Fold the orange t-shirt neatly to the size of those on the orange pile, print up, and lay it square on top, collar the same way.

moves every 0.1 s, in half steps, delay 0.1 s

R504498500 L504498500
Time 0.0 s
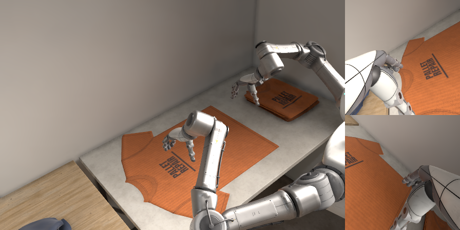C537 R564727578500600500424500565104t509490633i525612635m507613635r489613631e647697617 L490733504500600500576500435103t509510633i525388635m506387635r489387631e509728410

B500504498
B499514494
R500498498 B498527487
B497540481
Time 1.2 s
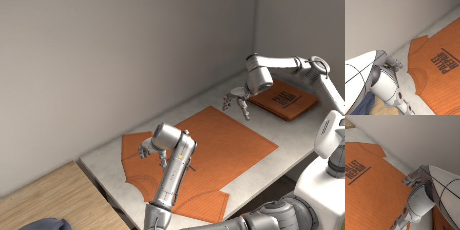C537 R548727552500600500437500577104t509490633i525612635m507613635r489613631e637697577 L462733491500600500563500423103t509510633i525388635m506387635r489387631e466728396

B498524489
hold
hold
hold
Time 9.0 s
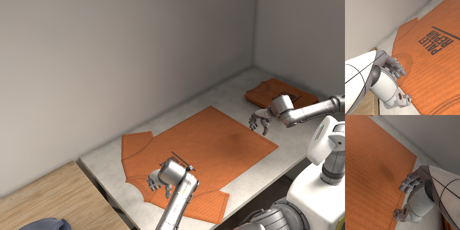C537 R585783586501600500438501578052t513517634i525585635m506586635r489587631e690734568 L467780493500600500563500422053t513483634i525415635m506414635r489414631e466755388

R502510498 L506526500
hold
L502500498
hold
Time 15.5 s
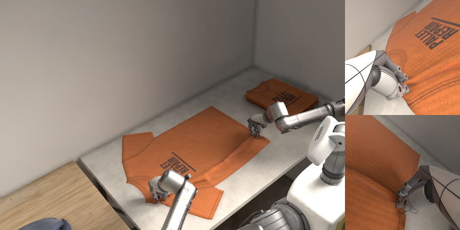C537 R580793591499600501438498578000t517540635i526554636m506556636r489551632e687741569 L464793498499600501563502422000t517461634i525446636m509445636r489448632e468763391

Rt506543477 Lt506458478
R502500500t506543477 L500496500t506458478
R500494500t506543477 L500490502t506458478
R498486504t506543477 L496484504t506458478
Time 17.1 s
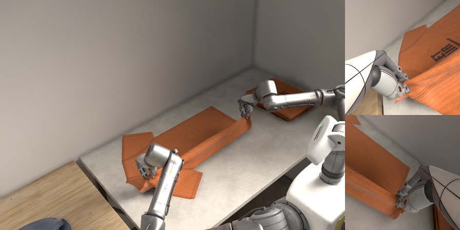C537 R570771605499600501438499578000t517541635i526554636m506556636r489551632e675732574 L453771512499600501562501422000t517461635i526446636m506445636r489448632e463752407

Rt506543477 Lt506458478
Rt506543477 L500498498t506458478
Rt506542477 Lt506458478
Rt506542477 Lt506458478
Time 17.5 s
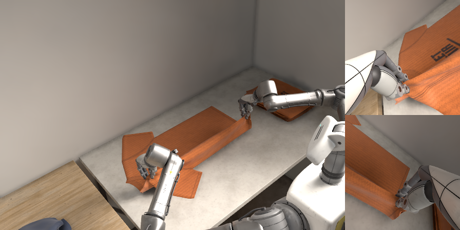C537 R570772605499600501438498578000t517541635i526554636m506556636r489551632e675732574 L453771511499600501563502422000t517461635i526446636m506445636r489448632e463752407

Rt506542477 L502498498t506458478
Rt506543477 Lt506458478
Rt506543477 Lt506458478
R500498498t506542477 Lt506458478
Rt506542477 Lt506458478
Rt506542477 Lt506458478
Rt506543477 Lt506458478
Rt506543477 Lt506458478
Rt506542477 Lt506458478
R500494502t506542477 L500494500t506458478
R494486508t506542477 L494486508t506458478
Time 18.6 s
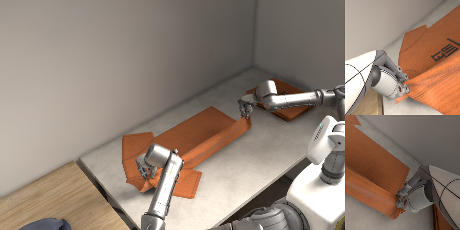C537 R570772605499600501438498578000t517541635i526554636m506556636r489551632e675732574 L453771511499600501563502422000t517462635i526446636m506445636r489448632e463752407

R487474515t506543477 L487474515t506458478
R483468521t506543477 L481466521t506458478
R481462525t506542477e470480509 L479462525t506458478
R479458529t506542477 L477458529t506458478
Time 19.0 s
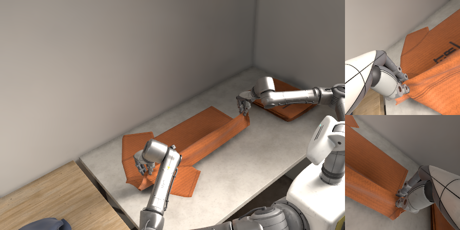C537 R567766609499600501438499578000t517541635i526554636m506556636r489551632e670729575 L449766515499600501562501422000t517462635i526446636m506445636r489448632e462749413

R477452531t506542477 L477454529t506458478
R475452531t506543477 L475450531t506458478
R473450533t506543477 L473450533t506458478
R472448535t506542477 L472448535t506458478
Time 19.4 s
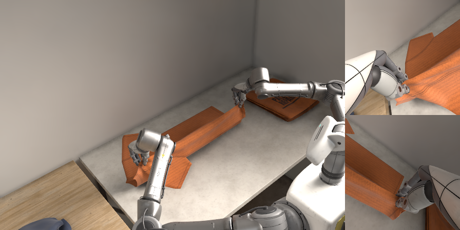C537 R561757616499600501438499578000t517541635i526554636m506556636r489551632e663725577 L444757522500600501562501422000t517461635i526446636m506445636r489448632e462743422

R472446537t506542477 L472446537t506458478
R472446537t506542477 L472446535t506458478
R472446535t506542477 L472446535t506458478
R473448533t506542477 L473448533t506458478
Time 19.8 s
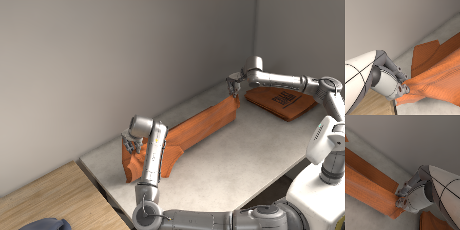C537 R555746624499600501438499578000t517541635i526554636m506556636r489551632e652721577 L438746530500600501562501422000t517462635i526446636m506445636r489448632e463736432

R475448533t506542477 L473450533t506458478
R477452533t506542477 L475452531t506458478
R477454531t506542477 L477452531t506458478
R479458527t506542477 L479456527t506458478
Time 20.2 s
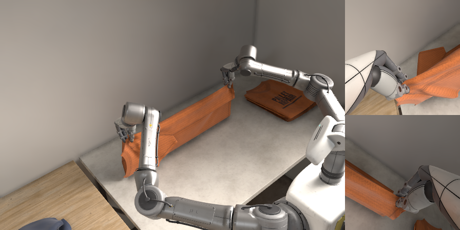C537 R549736632499600501438499578000t517541635i526554636m506556636r489551632e641715577 L432736537500600501562501422000t517461635i526446636m506445636r489448632e466727442

R481460523t506542477 L481462523t506458478
R483466521t506542477 L483466519t506458478
R487474515t506542477 L487472515t506458478
R496484508t506542477 L494484508t506458478
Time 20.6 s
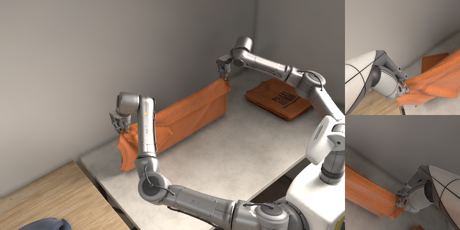C537 R545729637499600501438499578000t517541635i526554636m506556636r489551632e633711575 L427729543500600501562501422000t517461635i526446636m506445636r489448632e469721450

Rt506542477 Lt506458478
Rt506542477 Lt506458478
Rt506542477 Lt506458478
Rt506542477 Lt506458478
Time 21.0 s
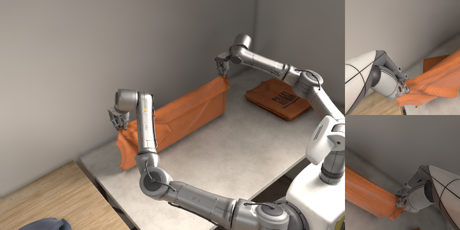C537 R544728638499600501438498578000t517541635i526554636m506556636r489551632e632711575 L427728544499600501563501422000t517461635i526446636m506445636r489448632e469720450

Rt506542477 Lt506458478
Rt506542477 Lt506458478
Rt506542477 Lt506458478
Rt506542477 Lt506458478
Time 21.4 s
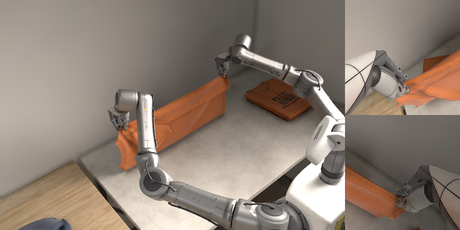C537 R544728638499600501438498578000t517541635i526554636m506556636r489551632e632711575 L427728544499600501563502422000t517461635i526446636m506445636r489448632e469721450

Rt506542477 Lt506458478
Rt506542477 Lt506458478
Rt506542477 Lt506458478
Rt506542477 Lt506458478
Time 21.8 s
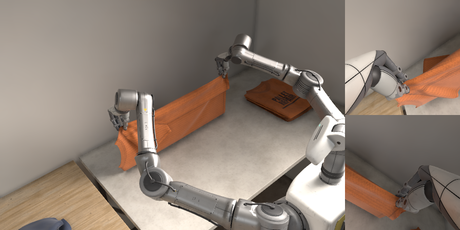C537 R544728638499600501438498578000t517541635i526554636m506556636r489551632e632711575 L427728544499600501563502422000t517461635i526446636m506445636r489448632e469721450

Rt506542477 Lt506458478
Rt506542477 Lt506458478
Rt506542477 Lt506458478
Rt506542477 Lt506458478
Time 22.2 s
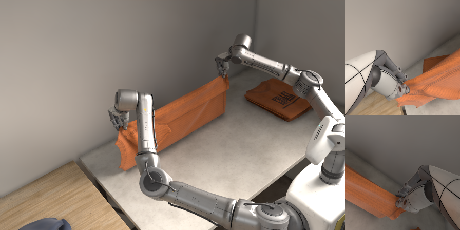C537 R544728638499600501438498578000t517541635i526554636m506556636r489551632e632711575 L427728544499600501563502422000t517461635i526446636m506445636r489448632e469721450

Rt506542477 Lt506458478
Rt506542477 Lt506458478
Rt506542477 Lt506458478
Rt506542477 Lt506458478
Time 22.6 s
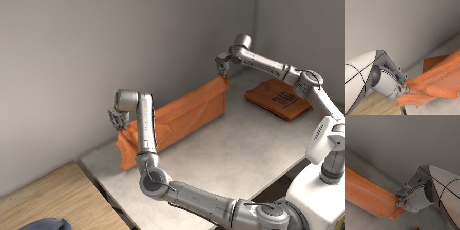C537 R544728638499600501438498578000t517541635i526554636m506556636r489551632e632711575 L427728544499600501563502422000t517461635i526446636m506445636r489448632e469721450

Rt506542477 Lt506458478
Rt506542477 Lt506458478
Rt506542477 Lt506458478
R502500498t506542477 L502500496t506458478
R502510496t506542477 L504508496t506458478
R504520492t506542477 L504520494t506458478e496512490
R509528488502500502500t506542477e516516507 L509530488502500502500t506458478
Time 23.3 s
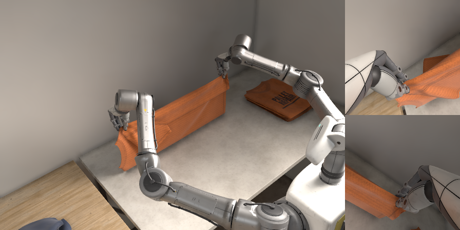C537 R544730638499600501438498578000t517541635i526554636m506556636r489551632e634712576 L427729543499600501563502422000t517461635i526446636m506445636r489448632e469722449

R513532485504500502500t506542477e528518507 L513532483504500504500t506458478
R519532477504498502500t506542477 L517530477t506458478
R525528471504500504500t506542477 L521528471504500502500t506458478
R530526465504500504500t506542477 L528524463504500502500t506458478
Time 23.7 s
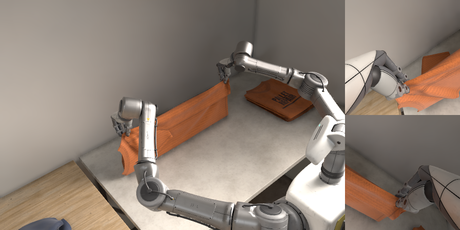C537 R547736634498600504437495578000t517541635i526554636m506556636r489551632e643717577 L429736540497600503563505422000t517461635i526446636m506445636r489448632e465729440

R532522459t506542477 L534520457504502502500t506458478
R536520456502500502500t506542477 L536518456504502502500t506458478
R538520454502500504500t506542477 L536522454504500502500t506458478
R536522456504500504500t506542477 L534524453t506458478
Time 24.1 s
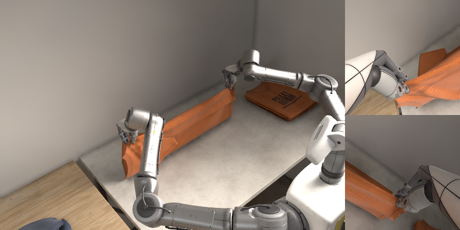C537 R554741626495600507438492578000t517541635i526554636m506556636r489551632e656721577 L436741532494600507562509422000t517461635i526446636m506445636r489448632e462736428

R534526457t506542477 L534528455502500502500t506458478
R532534459502500502500t506542477 L532534459502500502500t506458478
R532540463502500502500t506542477 L530540463504500502500t506458478
R528546465502500502500t506542477 L526544465t506458478
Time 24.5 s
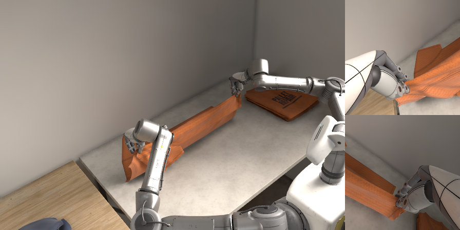C537 R560748617493599510438488578000t517541635i526554636m506556636r489551632e666725576 L443748523492599509562512422000t517461635i526446636m506445636r489448632e461742418

R525548467502500502500t506542477 L525548467502500502500t506458478
R523550471504498502500t506542477e532522493 L523550471504500502500t506458478
R523550475504500502500t506542477e530520491 L521550473504500502500t506458478e505522480
R519546477504500504500t506542477 L517546475504500502500t506458478e505526466
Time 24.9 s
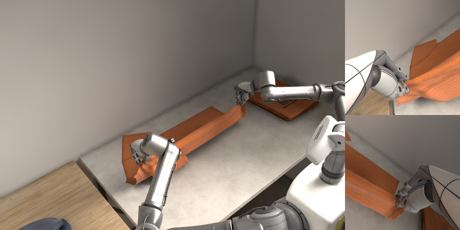C537 R565759611491599512438485577000t517541635i526554636m506556636r489551632e675729574 L448758517490599512562516423000t517461635i526446636m506445636r489448632e462749409

R515538481t506542477 L515538481t506458478e507530476
R509520488t506542477 L509520488t506458478e505518488
R504506494t506542477 L504506496t506458478
Rt506542477 Lt506458478
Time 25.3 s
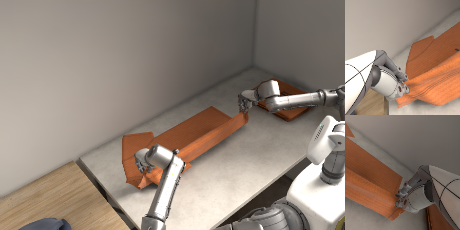C537 R568765608489599514438483577000t517541635i526554636m506556636r489551632e678732573 L450765514489598514562517423000t517461635i526446636m506445636r489448632e463752405

Rt506542477 Lt506458478
Rt506542477 Lt506458478
Rt506542477 Lt506458478
Rt506542477 Lt506458478
Rt506542477 Lt506458478
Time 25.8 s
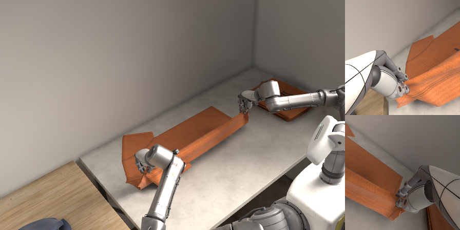C537 R568765608490599513438483577000t517541635i526554636m506556636r489551632e678732573 L450765514490599513562517423000t517461635i526446636m506445636r489448632e463752405

Rt506542477 Lt506458478
Rt506542477 Lt506458478
Rt506542477 Lt506458478
Rt506542477 Lt506458478
Rt506542477 Lt506458478
Rt506542477 Lt506458478
Rt506542477 Lt506458478
Rt506542477 Lt506458478
R506508492502500502500t506542477 L506508492502500502500t506458478
R511522486504500502500t506542477 L511522484504500502500t506458478
R515530481504500502500t506542477 L515532479504500504500t506458478
R519532477504500502500t506542477 L519534477504500504500t506458478
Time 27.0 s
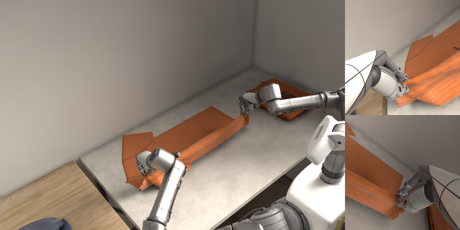C537 R569769606488598515439481577000t517541635i526554636m506556636r489551632e680734572 L452769512488598515561520424000t517461635i526446636m506445636r489448632e464755401

R523532473504500504500t506542477 L521532473504500502500t506458478
R523530469504500504500t506542477 L523528469504500502500t506458478
R525526467t506542477 L525526467504500502500t506458478
R528524465504500502500t506542477 L527524467504500502500t506458478
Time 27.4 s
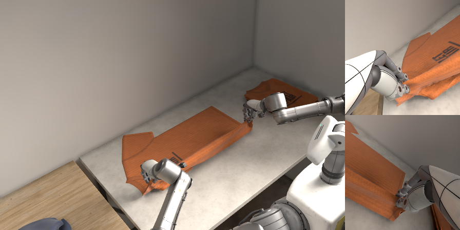C537 R574776600486597518439477576000t517541635i526554636m506556636r489551632e686738569 L457776506486597518561523424000t517461635i526446636m506445636r489448632e466760393

R530522465506500504500t506542477 L528522465504500504500t506458478
R530522463506500504500t506542477 L530522463506500506500t506458478
R530524463506500504500t506542478 L530524463506500506500t506458478
R528526463506500506500t506542478 L530526463506500504500t506458478
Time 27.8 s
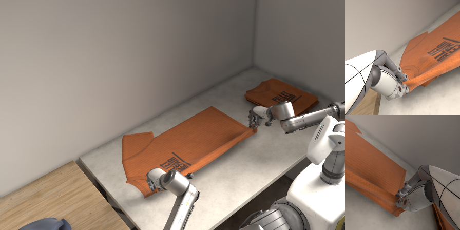C537 R580781593483596522440472575000t517541635i526554636m506556636r489551632e694741566 L462781499482596522560529425000t517461635i526446636m506445636r489448632e470765385

R528526465506500504500t506542477e529512483 L528524465506500504500t506458478
R527524467506500502500t506542477 L526522465506500504500t506458478
R525520469504500502500t506542477 L523522467t506458478
R523518469502500504500t506542478 L523520471504500502500t506458478e515510469
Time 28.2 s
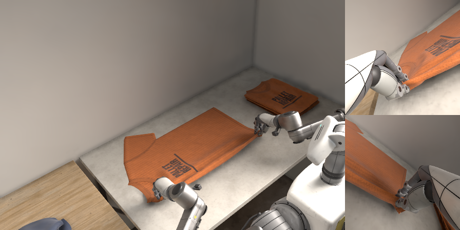C537 R585786586480594526441467574000t517541635i526554636m506556636r489551632e700744562 L468786492479594526559533426000t517461635i526446636m506445636r489448632e475769376

R521516473502500502500t506542478 L523516473504500502500t506458478e515508471
R521514475504500502500t506542477 L521512475504500502500t506458478
R519510479504500502500t506542477 L517508479504500502500t506458478
R515506481504500502500t506542477 L513506481502500504500t506458478
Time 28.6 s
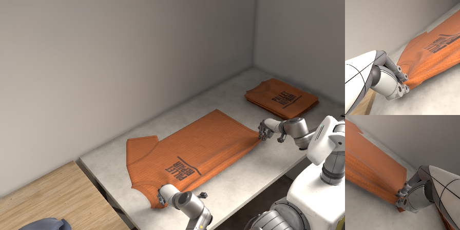C537 R589789581478593528442464573000t517541635i526554636m506556636r489551632e704746559 L472789487478593529559537428000t517461635i526446636m506445636r489448632e478771370

R511502486502500502500t506542478 L511504486t506458478
R506502492t506542478 L506502490t506458478
R504500496t506542477 Lt506458478
Rt506542477 Lt506458478
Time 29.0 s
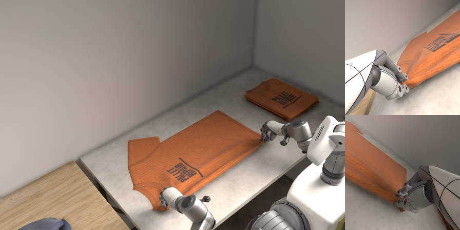C537 R591790579477593529442463573000t517541635i526554636m506556636r489551632e705747558 L473789485476593529558537428000t517461635i526446636m506445636r489448632e479772368

Rt506542477 L502500498t506458478
Rt506542478 Lt506458478
Rt506542478 Lt506458478
Rt506542477 Lt506458478
Rt506542478m499487493r500501500 Lt505459479i492524487
Rt503527487i496489495m500497496r499509501 Lt503472488i496512494m501503496r499492501
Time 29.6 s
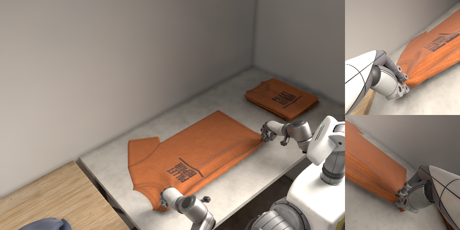C537 R591790579477593529442463573000t517541635i526554636m506556636r489551632e705746558 L473790485476593529558537428000t517461635i526446636m506445636r489448632e479772368

Rt498498497i499512501m500516500r499520501 Lt499500497i499489500m501483500r499478501
Rt496476500i501528500m500530501r500533501 Lt496521500i501470501m501472500r500467501
Rt495470500i500528499m500526500r501522499 Lt496527500i499471499m500476499r500477500
Ri499522498m500516499 Lt496524501i499478499m500483499r501490498
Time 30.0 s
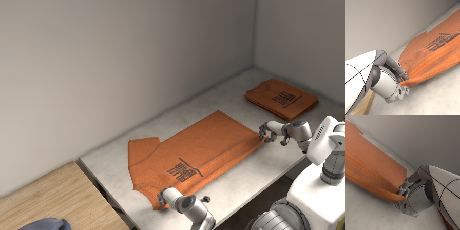C537 R591790579477593529442463573039t514524634i526578636m506581636r489580633e705746558 L473790485476593529558537428039t514476634i526421637m507421636r488418633e479772368

Rt499491499i498509499m500505499r500506499 Lt499509500i499493499r500495498
Rt500499500i499502500 Lm500497500
Lt500499500i500501500r500497500
hold
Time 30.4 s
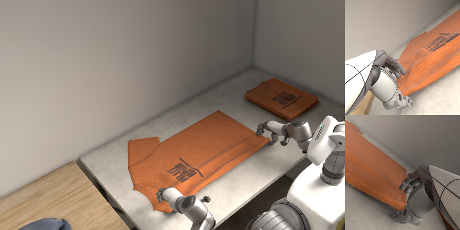C537 R591790579477593529442463573055t513515634i525586635m506586635r489586632e705746558 L473790485476593529558537428054t513485634i525414635m507414635r489414631e479772368

hold
Le508520502
Le518540507
Le524548509
R500498498 L502498500502500500500e518534509
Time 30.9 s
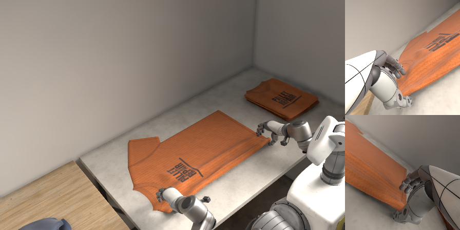C537 R591790579477593529442463573054t513516634i525586635m506586635r489586632e705746558 L473790485477593529558537428054t513484634i525414635m507414635r489414631e482778369

Le508516506
R498498496 L502496500500500500500
L502496500498500498500
R498496496498500498500 L504496500
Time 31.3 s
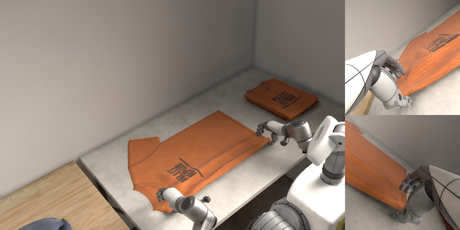C537 R590790579477593529442463573054t513516634i525586635m506586635r489586632e705747558 L474789486477593529558537428054t513484634i525414635m507414635r489414631e483780370

L504496498498500500500
R500494496498500498500 L502496498498500498500
R502494496496500498500 L502494498496500498500e496498508
R502492498496500496500 L502488502496500498500e523554535
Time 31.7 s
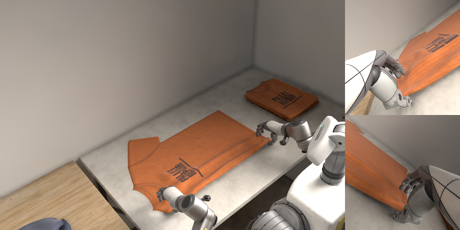C537 R590789579479594527442465573054t513516634i525586635m506586635r489586632e704746559 L474789486478594528559535427054t513484634i525414635m507414635r489414631e482779371

R502490498494500496500 L502486500494500496500e563620571
R498486498492498494500e489450516 L500488496490500492500e570622591
R498482502490498492500e483414521 L500484496488500491500e548580592
R494482500490498492500e473392523 L500484500490500494500e517536569
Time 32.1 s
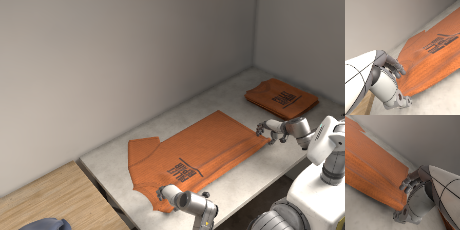C537 R590787578482596523440471574054t513516634i525586635m506586635r489586632e702735561 L474786485483596523560529425054t513484634i525414635m507414635r489414631e494800387

R494484498e469384517 L500486500492500496500e494506540
R504480500494502498500e476394505 L498484500
R508480502494502496500e486424499 L498484500496500498500
R504484502494500496500e490456500 L500484500496500496500
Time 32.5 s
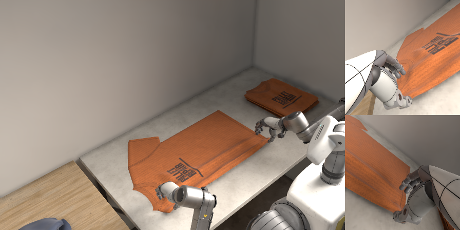C537 R590784579486597518439477576054t513516634i525586635m506586635r489586632e698715563 L474784486486597518560523424054t513484634i525414635m507414635r489414631e492800393

R496480506494500496500e488470501 L496480506492500494500
R489470512490500494500 L489470512490500494500
R481460521488500491500 L481462521488500491500
R475458531490500490500 L477458531490500492500e444436542
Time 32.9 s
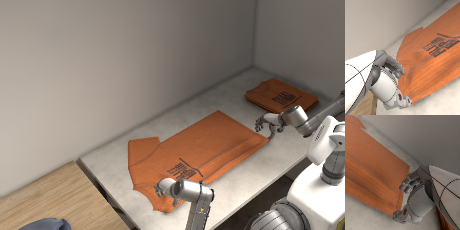C537 R589779581490599512438484577054t513516634i525586635m506586635r489586632e695708563 L473779487490599513561516423054t513484634i525414635m507414635r489414631e485794401

R464462542490500492500 L466462545490500494500e435416527
R456468554492500494500 L454468554492500494500e437408521
R447476566494500494500 L445476566494500494500e447412528
R441482574494500494500 L441484574494500494500e464434546
